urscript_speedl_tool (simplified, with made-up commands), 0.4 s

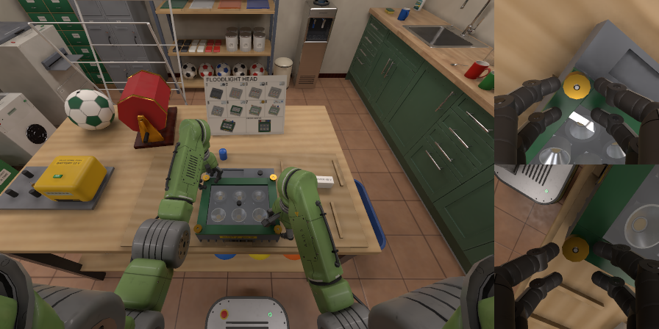R 119 659 256, 0 100 -1, -54 0 84, 34, tips 18 -25 147, 18 25 147, -18 24 147, -18 -24 146. L -154 659 440, 0 100 0, 82 0 57, 34, tips 19 25 146, 18 -25 146, -18 -24 146, -18 24 146. Base. Head 0 52. Camera 780, 0 79 62, 100 0 0

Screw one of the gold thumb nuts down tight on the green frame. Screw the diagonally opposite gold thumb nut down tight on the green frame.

right: speedl(in_tool([0.017, 0.035, 0.001, 0.00, 0.00, -2.14]), a=5)
right: rq_move(187)
right: set_thumb([0.000, 0.000, 0.000])
right: set_index([0.000, 0.000, 0.000])
right: set_middle([0.000, 0.000, 0.000])
right: set_ring([0.000, 0.000, 0.000])
left: speedl(in_tool([0.014, 0.033, 0.000, 0.00, 0.00, -2.02]), a=5)
left: rq_move(187)
left: set_thumb([0.000, 0.000, 0.000])
left: set_index([0.000, 0.000, 0.000])
left: set_middle([0.000, 0.000, 0.000])
left: set_ring([0.000, 0.000, 0.000])
set_base([0.000, 0.000, 0.000])
set_head([0.00, 0.00])
